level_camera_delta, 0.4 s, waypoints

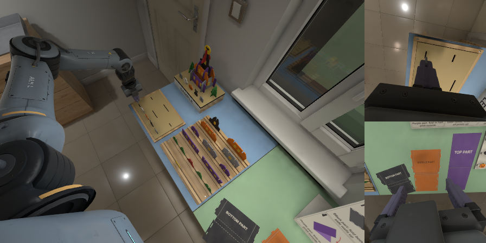R 415 584 -205, 0 100 0, 68 0 -74, 94. L -271 754 537, 0 100 -1, 83 1 56, 3. Base. Head 47 63. Camera 838, 0 89 46, 100 0 0

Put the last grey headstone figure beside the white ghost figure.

R500500500 L499528502500500500497 B500500500 E500500
